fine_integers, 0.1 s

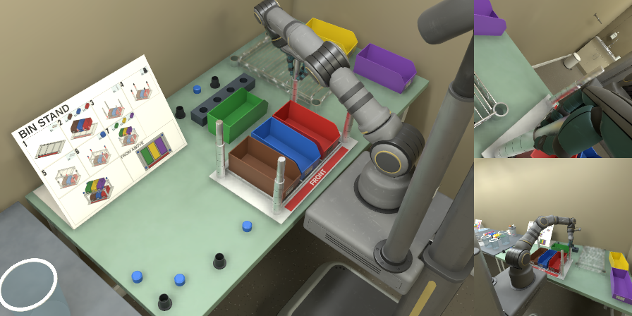R 467 -163 163, 0 -1 -100, -98 -19 0, 12, tips 13 22 105, 17 46 106, 3 46 106. Base. Camera -201 884 1146, 44 -51 -74, -75 -66 1
46697,-16261,16292,24190,-19924,48,1176,1273,2170,10486,1736,4567,10649,268,4643,10608,0,0,0

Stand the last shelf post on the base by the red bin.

46968,-16046,17056,26687,-16524,67,1187,1251,2054,10482,1611,4623,10645,281,4723,10589,2,8,0
